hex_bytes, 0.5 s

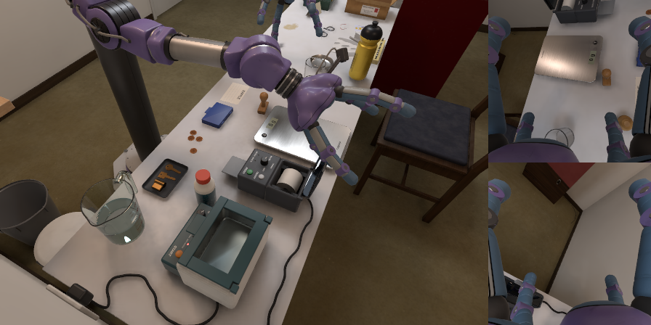R 253 448 435, 81 43 -40, -44 0 -90, 195, tips 0 -109 179, 110 0 179, 0 110 179, -104 0 181. L 155 450 948, 2 61 -79, -92 -30 -26, 195, tips 0 110 179, 110 0 179, 0 -110 179, -110 0 179. Camera 1473, 1 77 64, 100 -1 0

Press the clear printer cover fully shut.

52B7FF5D07FF4E28090008008008008008008008008008007F48007FE800800800800800800000800800800800800800800800800800800800
